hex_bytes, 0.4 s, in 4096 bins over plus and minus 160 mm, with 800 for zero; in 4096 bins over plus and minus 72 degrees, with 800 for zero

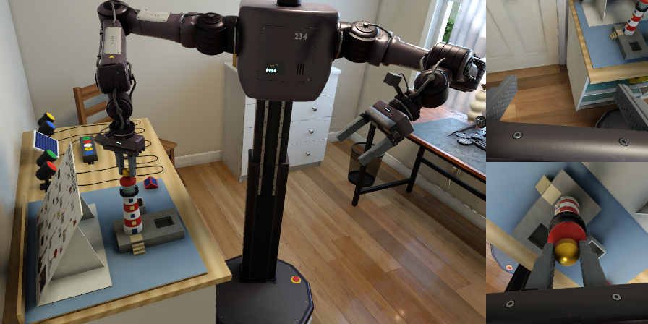R -314 614 987, 0 100 0, -95 0 31, 26. L 270 394 781, -75 63 -17, -18 4 98, 110. Base. Camera 879, 3 50 87, 100 -5 0

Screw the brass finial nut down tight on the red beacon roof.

8007F98018007FFD0AFFF7FC7FE7FD800800800000800800800
